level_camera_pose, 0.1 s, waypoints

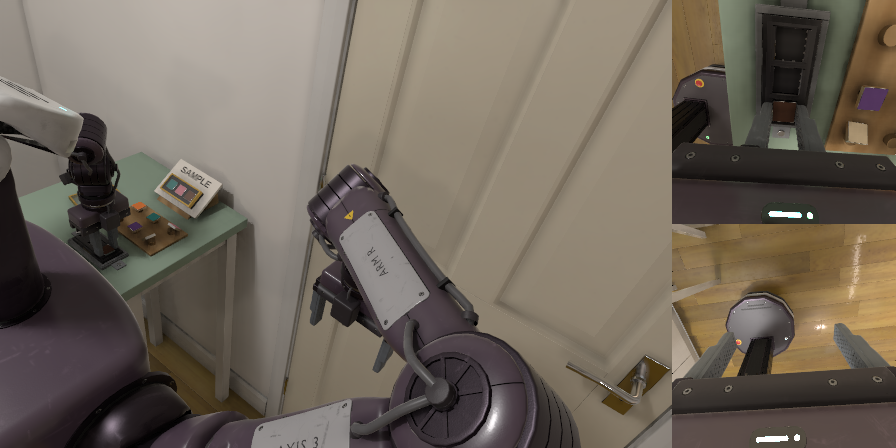R 113 566 450, 0 100 0, 79 0 -61, 110. L -391 770 797, 0 100 0, 58 0 82, 25. Base. Camera 1663, 10 61 78, 99 -17 0
R528641363500600500579500439110 L402693449500600500558500582025 B500500500

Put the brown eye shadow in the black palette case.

R528641362500600500579500439110 L402692450500600500558500582039 B500500499
